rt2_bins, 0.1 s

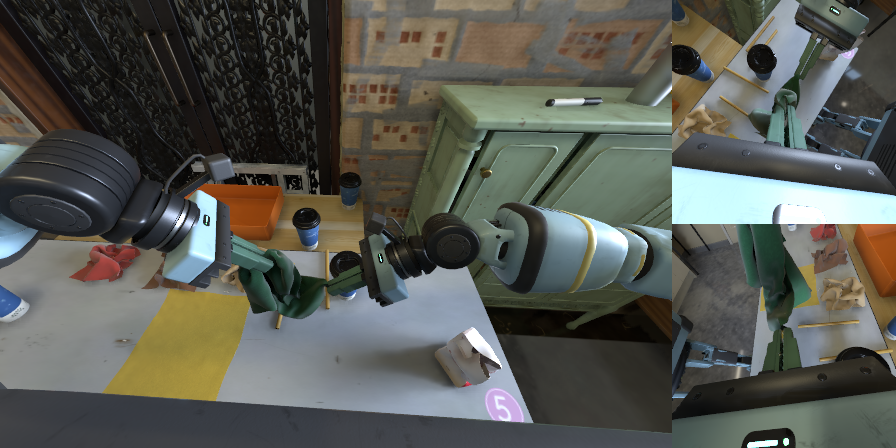R 371 17 254, -11 82 -57, 99 13 0, 2. L 358 128 345, 22 -53 -82, -92 -39 0, 3. Base. Head 3 45. Camera 161 4 629, 71 4 -71, 5 -100 0

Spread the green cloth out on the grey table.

0 128 118 134 126 128 121 243 129 128 126 128 128 128 255 128 128 128 128 128
